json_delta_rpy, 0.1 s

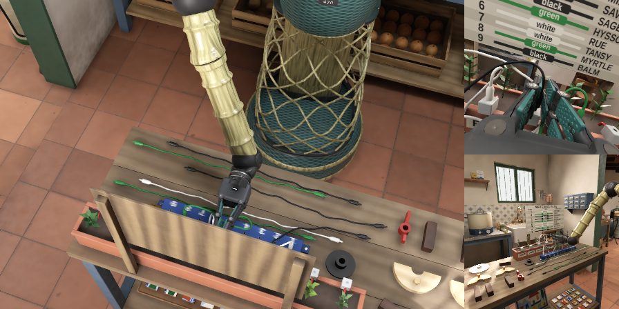R 984 -198 956, 99 -14 -4, -14 -99 -1, 11. Base. Camera 1556 -59 2308, -51 -10 -85, -18 98 0

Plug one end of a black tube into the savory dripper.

{"arm": {"grip": 0.05}}
